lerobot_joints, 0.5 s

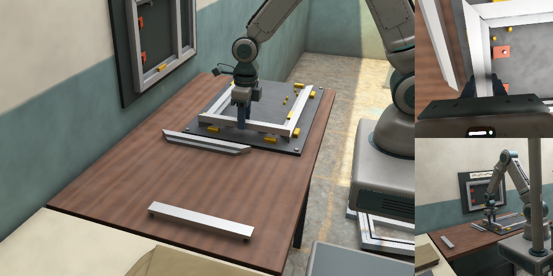R joints -2 25 2 120 -2 36 7, 487 29 52, 0 0 -100, -3 -100 0, 35. Torso joints 458. Camera 221 1032 588, 31 -81 -50, -94 -35 -1
{"j1.pos": -2.2, "j2.pos": 24.7, "j3.pos": 2.0, "j4.pos": 119.6, "j5.pos": -1.5, "j6.pos": 35.8, "j7.pos": 6.9, "grip.pos": 32, "t1.pos": 457.5}

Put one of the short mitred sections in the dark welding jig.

{"j1.pos": -1.8, "j2.pos": 26.0, "j3.pos": 1.7, "j4.pos": 119.9, "j5.pos": -1.8, "j6.pos": 34.1, "j7.pos": 6.7, "grip.pos": 23, "t1.pos": 457.5}
